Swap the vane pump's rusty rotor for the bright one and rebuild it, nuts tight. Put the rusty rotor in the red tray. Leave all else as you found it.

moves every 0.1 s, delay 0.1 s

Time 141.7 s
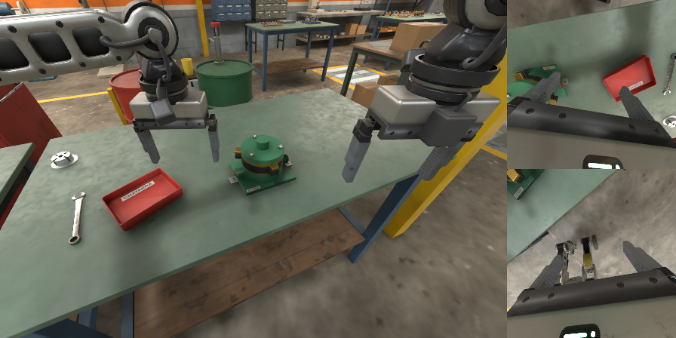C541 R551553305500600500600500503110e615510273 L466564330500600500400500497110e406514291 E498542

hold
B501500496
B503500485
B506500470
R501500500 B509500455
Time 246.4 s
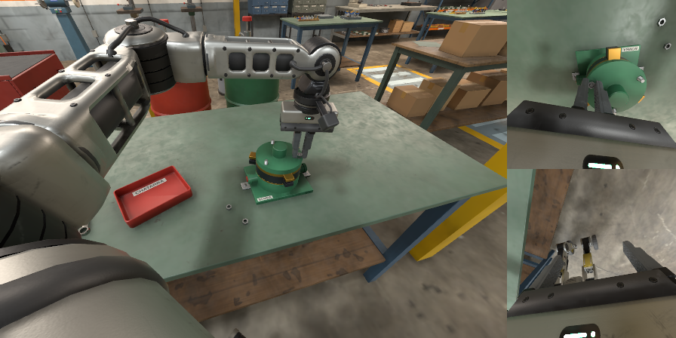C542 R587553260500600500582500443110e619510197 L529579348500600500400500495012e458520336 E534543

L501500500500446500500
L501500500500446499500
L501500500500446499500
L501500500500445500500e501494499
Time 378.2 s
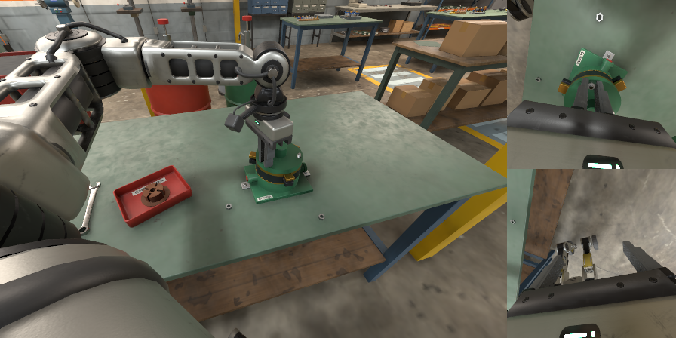C542 R587552260500600500582500443110e619510197 L508579342501600500452500588013e435523334 E534543

L500500500500500501510
L500500500500500501508
hold
hold
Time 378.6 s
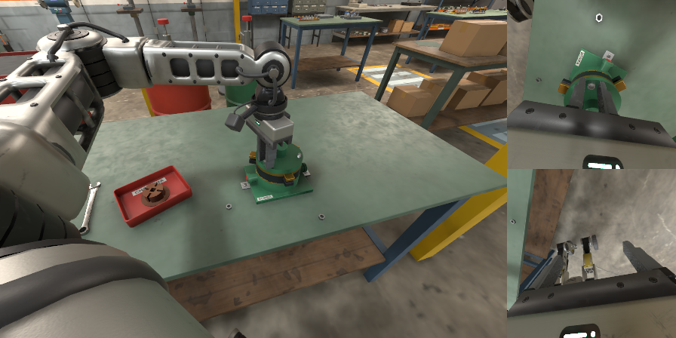C542 R587552260500600500582500443110e619510197 L508579342500600500452500588023e436522334 E534543

hold
L500494500
L500486500
L499478499500497500500e497488498
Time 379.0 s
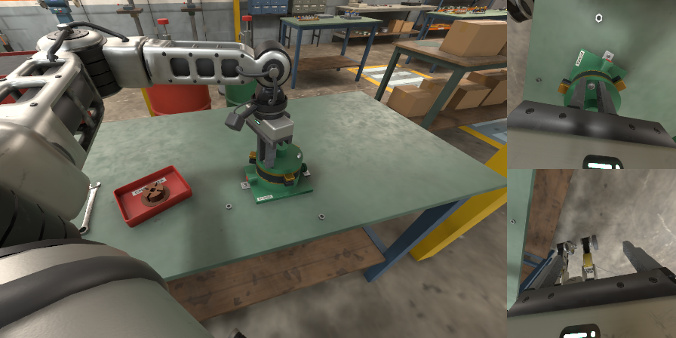C542 R587552260500600500582500443110e619510197 L508578342500600500452500588021e436522334 E534543

L497475498500493500510
L493483495500481500500
L488495492500466500500
L485503490500456500500
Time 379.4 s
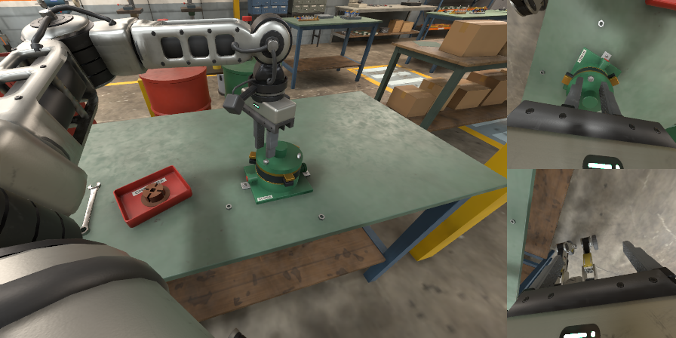C542 R587552260500600500582500443110e619510197 L506570341500600500439500580031e434518333 E534543

L483507489500452499493
L483509488499450499500e482502493
L483510488499449500500e483501493
L483513488500449500500e484505493
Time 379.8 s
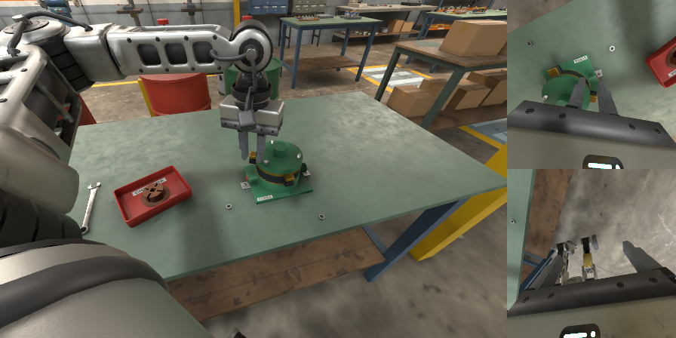C542 R587552260500600500582500443110e619510197 L499572336500600500402500521024e427519330 E534543

L482518489500449500500e482507492
L482527489499450500500
L483534489499450500500
L484537489500452500500
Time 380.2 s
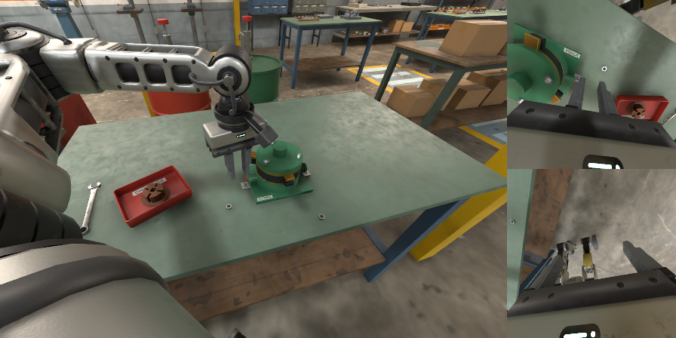C542 R587552260500600500582500443110e619510197 L491581331500600500415500447024e419522327 E534543

L486535490500457500500
L491529493500472500500
L496521497500487500500
L498512499
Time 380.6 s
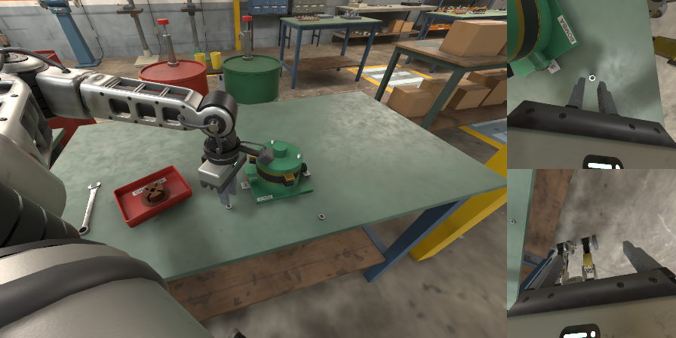C542 R587552260500600500582500443110e619510197 L485596327500600500460500408024e414528324 E534543

hold
hold
hold
L501505501500499500500
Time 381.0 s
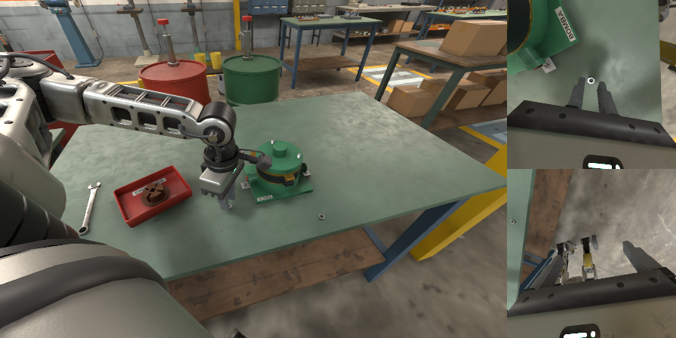C542 R587552260500600500582500443110e619510197 L485599326500600500464500407024e414529324 E534543

L500510501
L500511501500499499500
L500509500
L500506500
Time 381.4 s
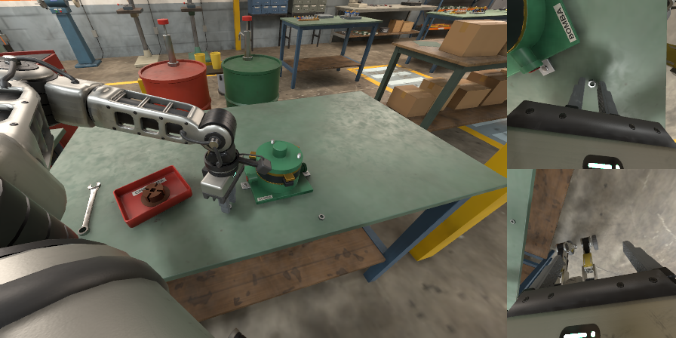C542 R587552260500600500582500443110e619510197 L485602327501600500465500406024e415530325 E534543

Le503497502
hold
hold
L500500500500500500476
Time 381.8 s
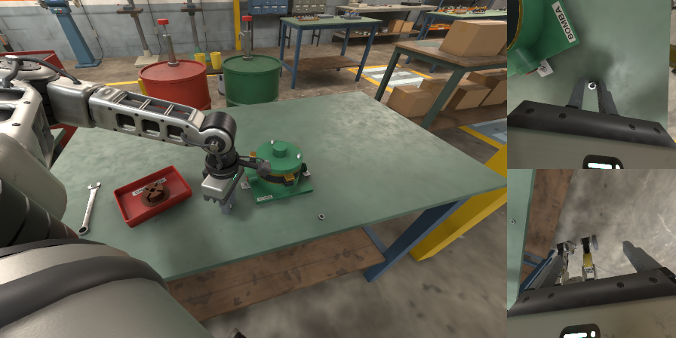C542 R587552260500600500582500443110e619510197 L485604327501600500465500406024e415530325 E534543

hold
hold
hold
L500498500
L500492500
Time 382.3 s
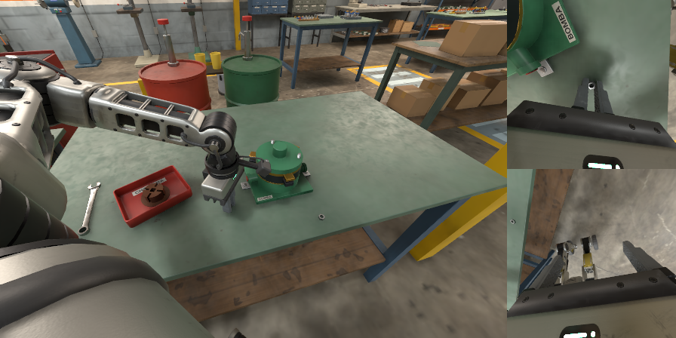C542 R587552260500600500582500443110e619510197 L485603327501600500465500406012e415530325 E534543

L500485500500499500500
L502474503500493500500
L506465507500485501500
L511462514500473501500e508484505
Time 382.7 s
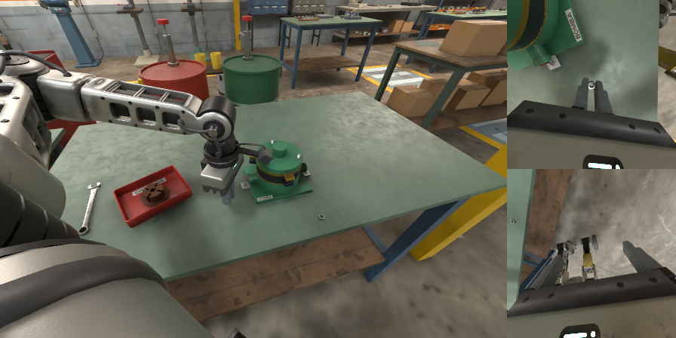C542 R587552260500600500582500443110e619510197 L486594328501600500473500404012e414528324 E534543

L516462520500462500500
L518463523500456500500
L518467524500454500500
L519475524500453500500
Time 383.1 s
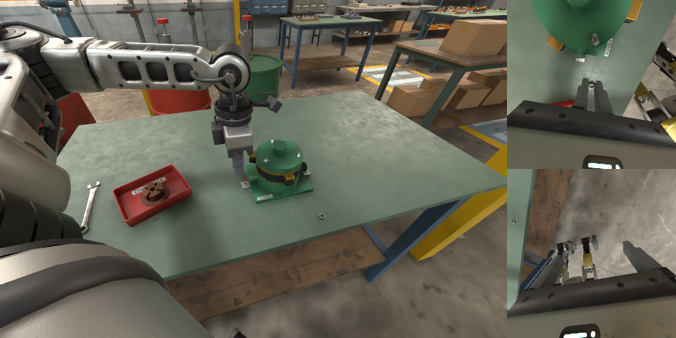C542 R587552260500600500582500443110e619509197 L492577336500600500531500405012e420521327 E534543

L519483524500453500500
L519488525500453500500
L519490525500452499500e522490507
L519492524501452500500e522490506
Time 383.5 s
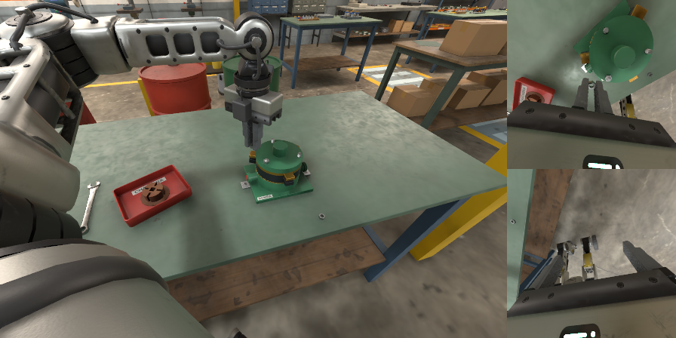C542 R587552260500600500582500443110e619509197 L501570347500600499586500449012e429518331 E534543

L519494524501453500500e525492506
L519497524500454500500
L518500522500456500500
L514506517501465500500
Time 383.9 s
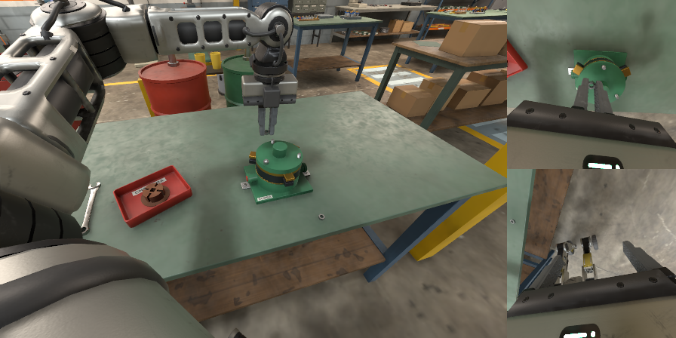C542 R587552260500600500582500443110e619510197 L509568358500600499598500518012e440514334 E534543

L510510513501475500500
L505513508500485499500
L502514504500493499500
L500509501
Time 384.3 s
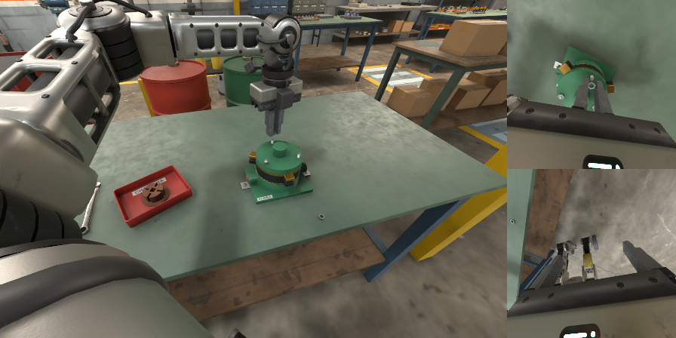C542 R587552260500600500582500443110e619510197 L513573363500600500587500549012e446516335 E534543

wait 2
L500500500
L500501500
L501504500500500501500
L501507500
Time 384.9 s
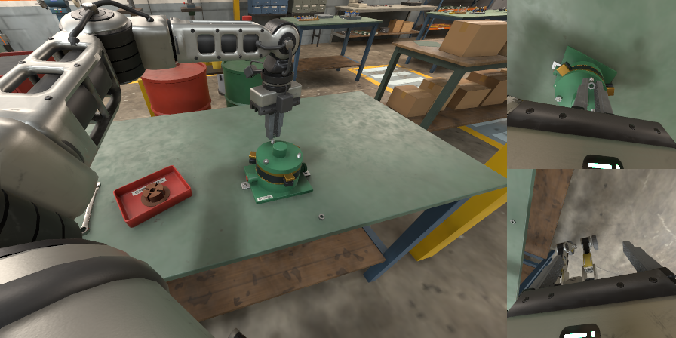C542 R587552260500600500582500443110e619510197 L513574363501600500587499550012e446517335 E534543

L500507500
L500506500
L500505500
L500505500
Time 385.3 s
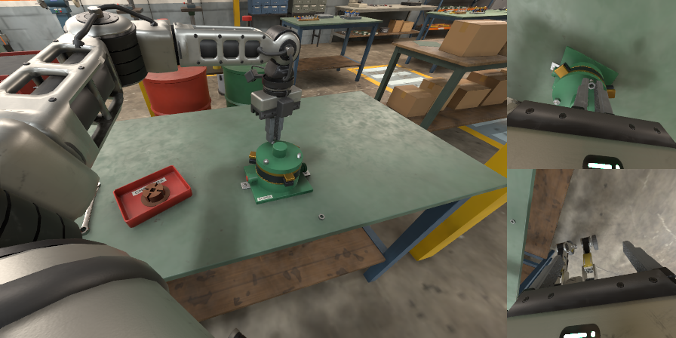C542 R587552260500600500582500443110e619510197 L514577363500600500587500550012e447518335 E534543

hold
hold
hold
L500502500500504500500
L500502500500523500500
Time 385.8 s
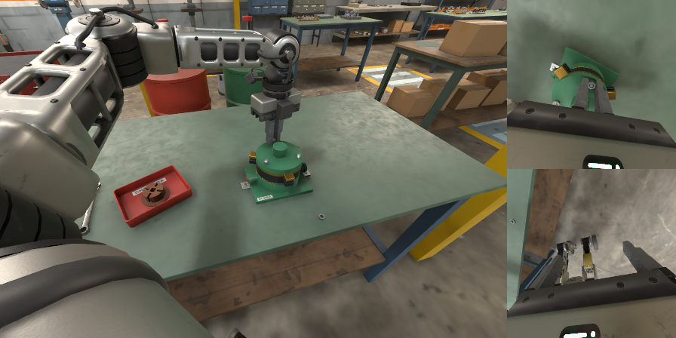C542 R587552260500600500582500443110e619510197 L514578363500600500587500550012e447518335 E534543

L500502500500544500500
L500502500500554500500e500500500
L500502500500556500500
L500502500500556500500
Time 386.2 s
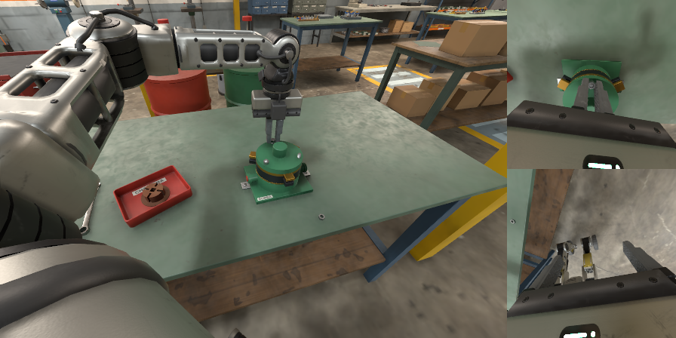C542 R587552260500600500582500443110e619510197 L514578363500600500600500497012e447519336 E534543

L500502500499556500500
L500502500499556501500
L500502500500556501500
L500502501500556500500
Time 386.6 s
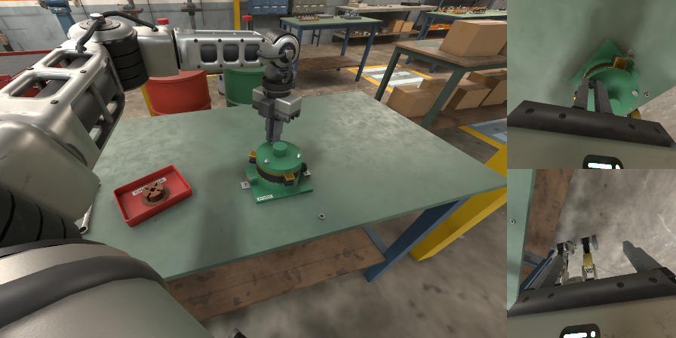C542 R587552260500600500582500443110e619509197 L514578363500600500564500424012e447520336 E534543

L500502500500556500500e499501500
L500502500500556500500
L501502500499556500500
L500502500499556500500
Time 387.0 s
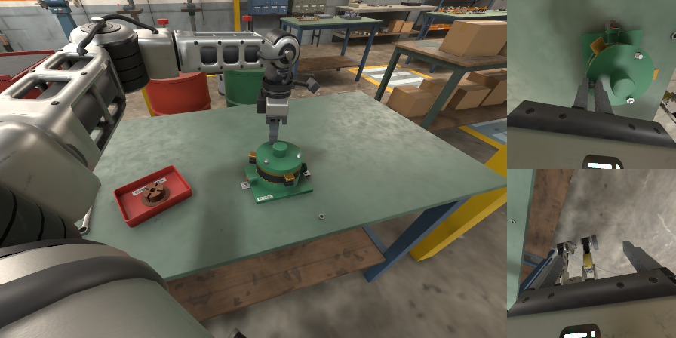C542 R587552260500600500582500443110e619510197 L513578363500600501486500401012e447521336 E534543

L500502500500556500500
L500502500500556500500e500499500
L500502500500556500500
L501502500500556501500
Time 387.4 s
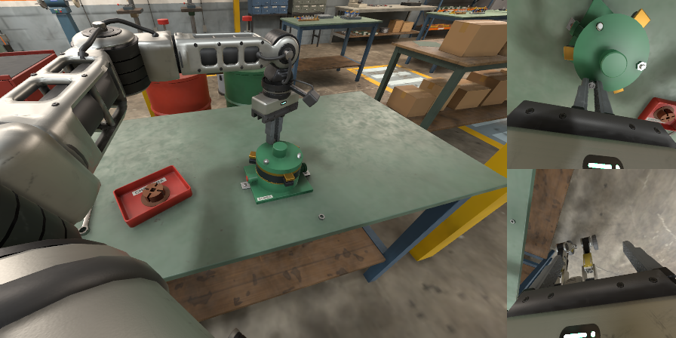C542 R587552260500600500582500443110e619510197 L513578363500600500417500445012e447522336 E534543

L500502500500556501500
L500502500500556500500
L500501500499556500500
L500501500499556500500
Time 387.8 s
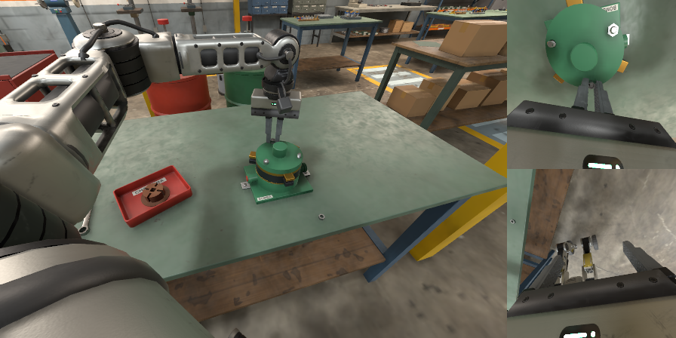C542 R587552260500600500582500443110e619510197 L513578363500600500403500525012e447523336 E534543

L501501500500552500500e501498500
L500501500500532500500
L500501500500511500500
L500501500500502500500
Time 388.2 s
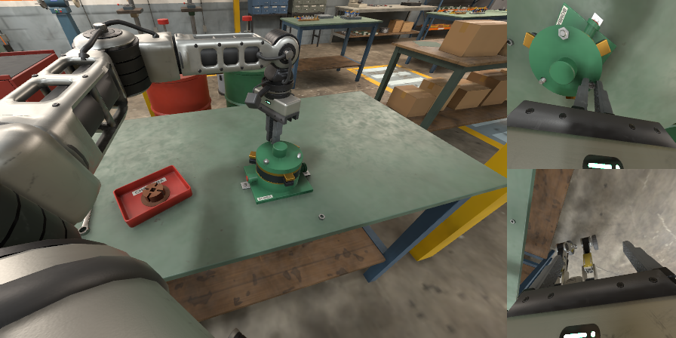C542 R587552260500600500582500443110e619510197 L514578363500600500442500582012e447522336 E534543

hold
hold
L500501500500500500510
L500501500500500500508
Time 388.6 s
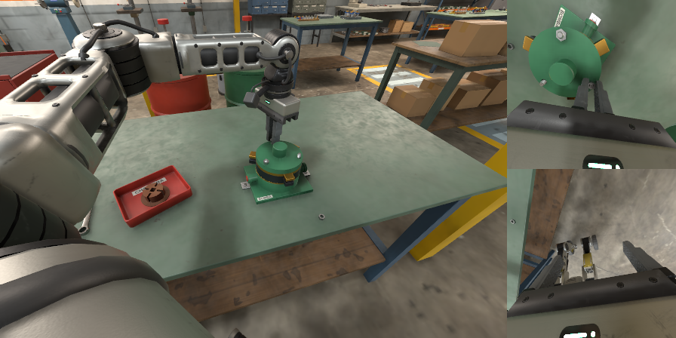C542 R587552260500600500582500443110e619510197 L513578363500600500444500583012e447522336 E534543

hold
hold
L500500500500495500500
L500500501500475500500
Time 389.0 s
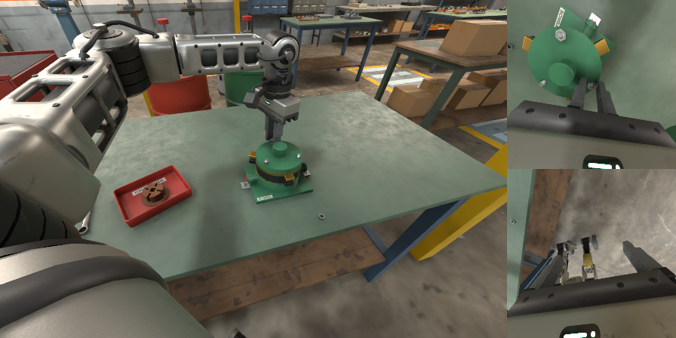C542 R587552260500600500582500443110e619509197 L513579363500600500443500582020e447522336 E534543

L500500501500454500500
L501500500500445500500
L501500500500443500500
L500500500500443500500
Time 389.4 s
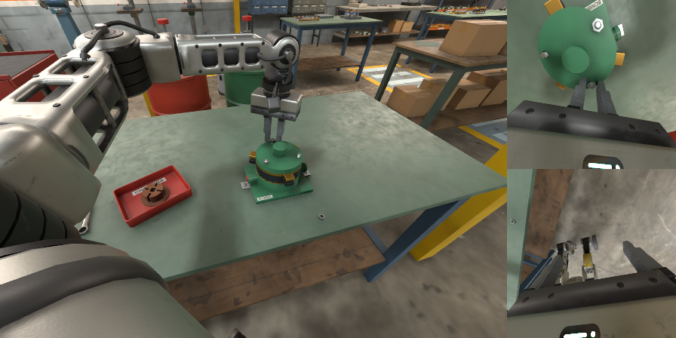C542 R587552260500600500582500443110e619510197 L514579363500600500404500528020e447523336 E534543

L499500500500443500500
L500500500501443500500e499494499
L500500500501442500500
L500499500500442500500
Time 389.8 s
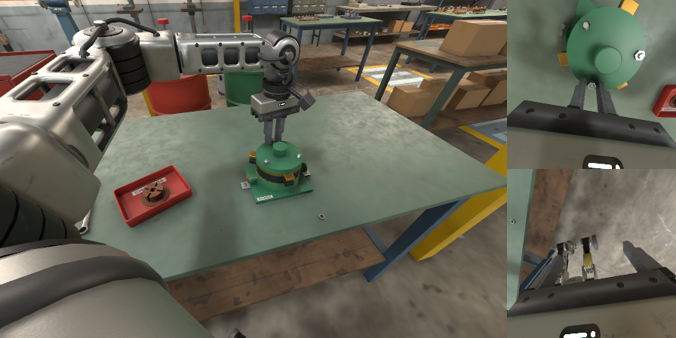C542 R587552260500600500582500443110e619510197 L514579363499600500417500445020e447522336 E534543

L500500500500443499500
L500500500500443499500
L500499500500443500500
L500500500500443500500
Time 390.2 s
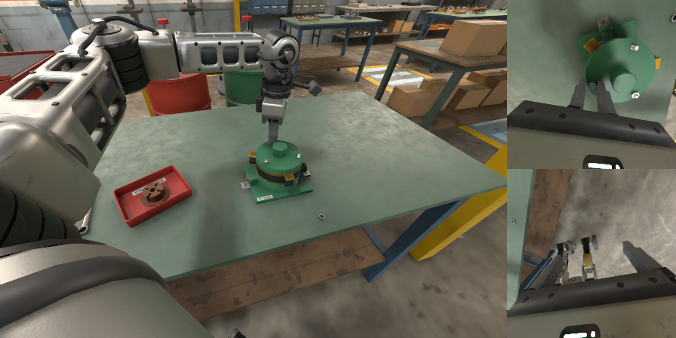C542 R587552260500600500582500443110e619510197 L514579363500600500489500401020e447521336 E534543

L500500500500443500500e499495499
L500500500500442500500
L500499500500442500500
L500500500500443500500
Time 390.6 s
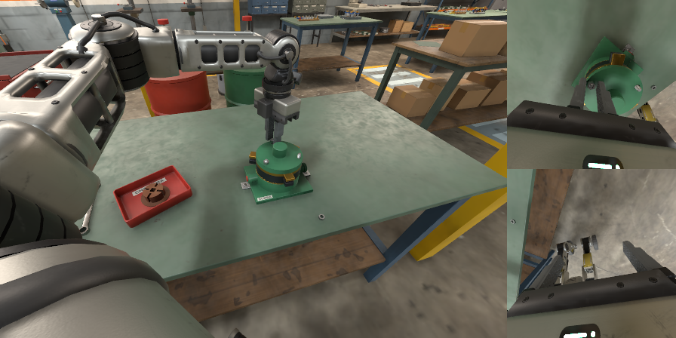C542 R587552260500600500582500443110e619510197 L514579363500600500569500428020e447520336 E534543

L500500500500443500500
L500500500500443500500
L500500500500443500500e500494499
L500500500500443500500
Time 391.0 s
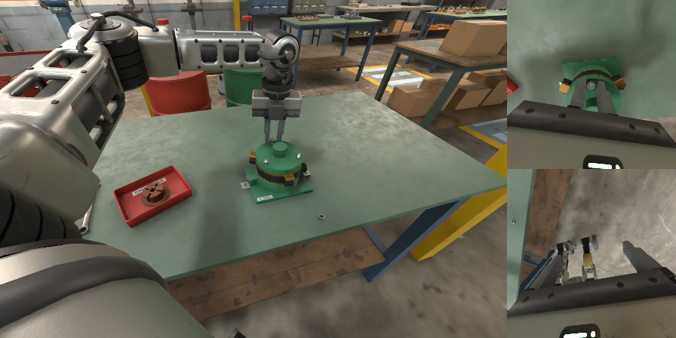C542 R587552260500600500582500443110e619510197 L514579363500600500600500506020e447520336 E534543

L500499500500443500500
L500500500500443500500
L500500500500446500500
L500500500500467500500
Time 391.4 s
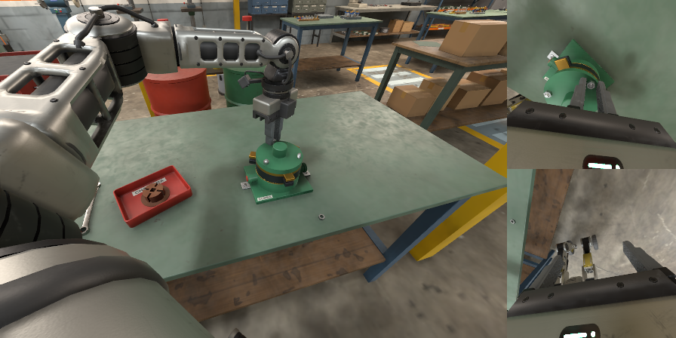C542 R587552260500600500582500443110e619510197 L514578363500600500560500580020e447518335 E534543

L500500500500489500500
hold
hold
L500500500500500501480
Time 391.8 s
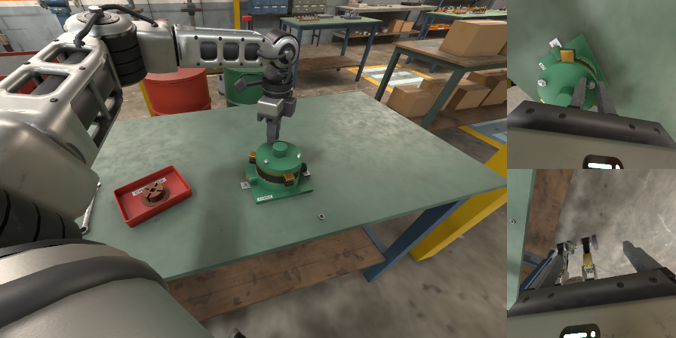C542 R587552260500600500582500443110e619510197 L514578363500600500543500590020e447518335 E534543

hold
hold
hold
L500500500500504499500
L500500500500524500500
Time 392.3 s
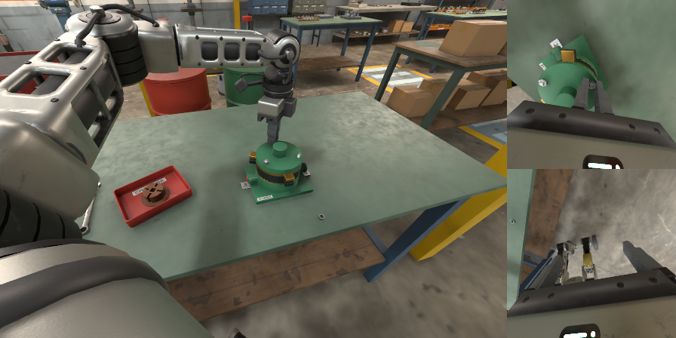C542 R587552260500600500582500443110e619510197 L514578363499600500543500590012e448518335 E534543

L500500500500546500500
L500500501500555500500e500500500
L500500501500557500500
L500500501500557500500
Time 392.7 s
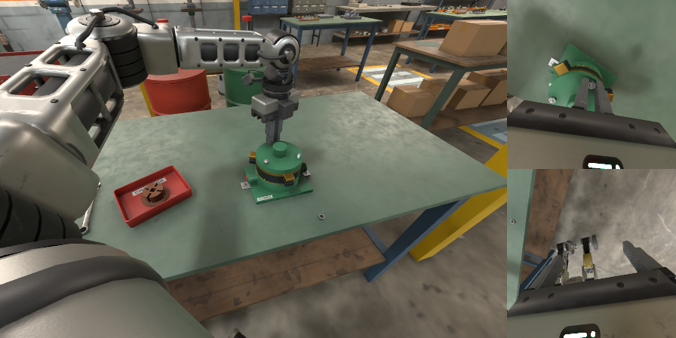C542 R587552260500600500582500443110e619510197 L513579363500600500585500552012e447518335 E534543

L500500501500557500500
L500500501500557500500
L500500501500557500500
L500500501500557500500
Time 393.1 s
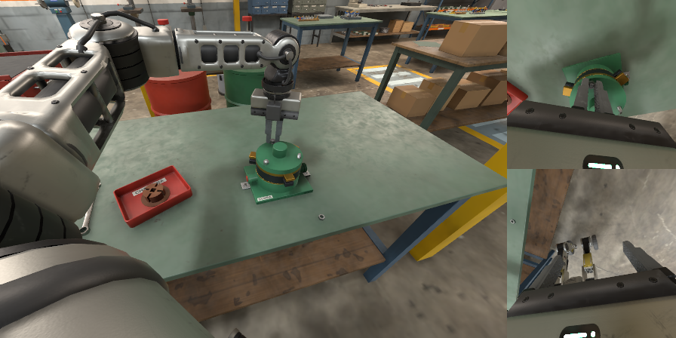C542 R587553260500600500582500443110e619510197 L514579363500600500595500468012e447520336 E534543

L500500501500557500500e501499500
L501500501500557500500
L501500501500558500500
L501500500500558500500
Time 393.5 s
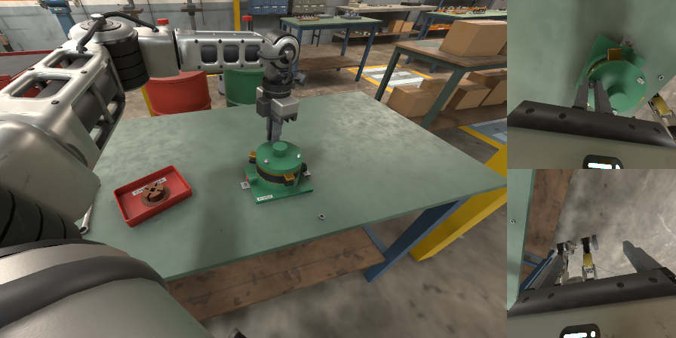C542 R587552260500600500582500443110e619510197 L513578363499600500537500407012e447520336 E534543

L500500500500557500500
L500500500500557500500
L500500500500557500500e499501500
L501500500500557500500
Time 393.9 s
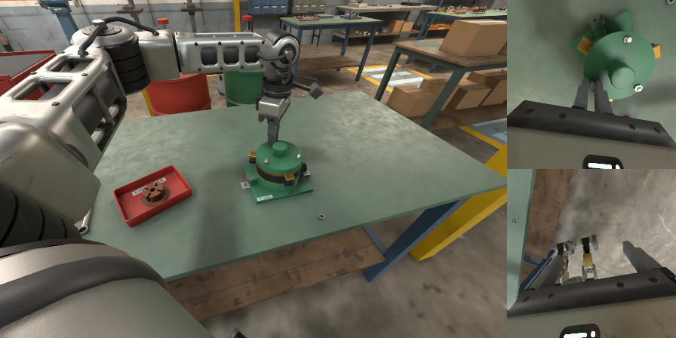C542 R587552260500600500582500443110e619509197 L513578363500600500452500412012e447522336 E534543

L501500500500557500500
L501500500500557500500
L500500500500558500500e500498500
L500500500500558500500
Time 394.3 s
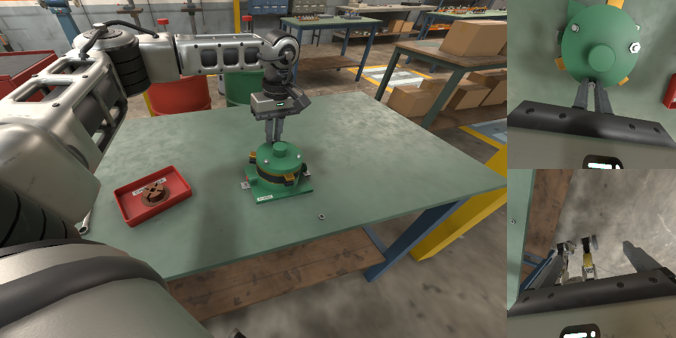C542 R587552260500600500582500443110e619510197 L514579363500600500402500480012e447523336 E534543

L500500500500557501500
L500500500500557501500
L501500500500553500500
L500500500500533500500
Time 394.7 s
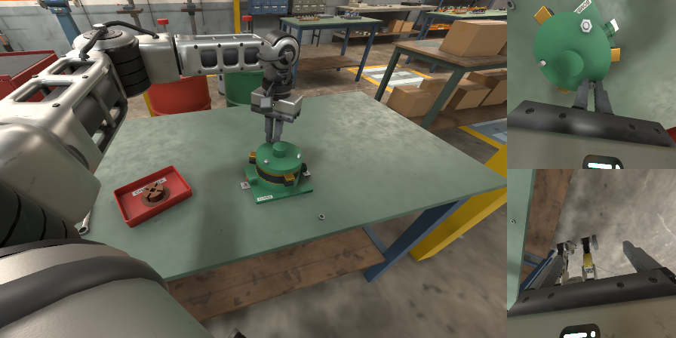C542 R587552260500600500582500443110e619510197 L513579363500600500422500562012e447523336 E534543

L500500500500512500500
hold
hold
L500500500500500500510
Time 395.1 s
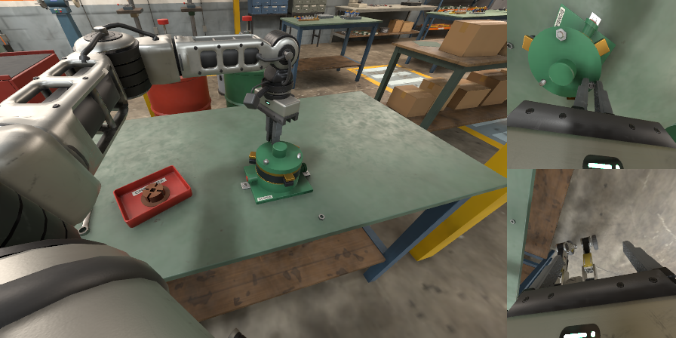C542 R587552260500600500582500443110e619510197 L513579363500600500444500583012e446523336 E534543

L500500500500500500508
hold
hold
L500500500500496500500
